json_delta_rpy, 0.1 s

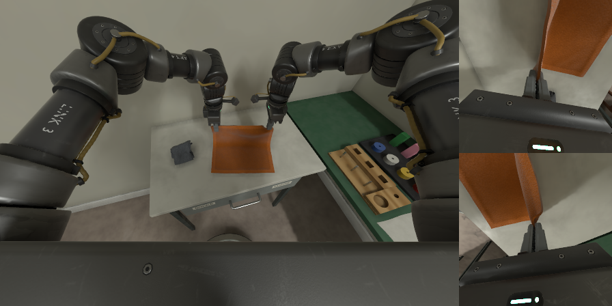R 614 -178 930, 4 0 -100, 100 0 4, 3. L 617 60 916, 4 0 -100, -100 0 -4, 3. Base. Head 0 55. Camera 124 0 1422, 57 0 -82, 0 -100 0

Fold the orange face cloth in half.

{"right": {"position": {"x": -15.4, "y": 0.0, "z": -3.2}, "rotation": {"roll": 0.0, "pitch": -0.9, "yaw": 0.0}, "grip": 0.00}, "left": {"position": {"x": -14.2, "y": 0.0, "z": -2.0}, "rotation": {"roll": 0.0, "pitch": -0.9, "yaw": 0.0}, "grip": 0.00}}
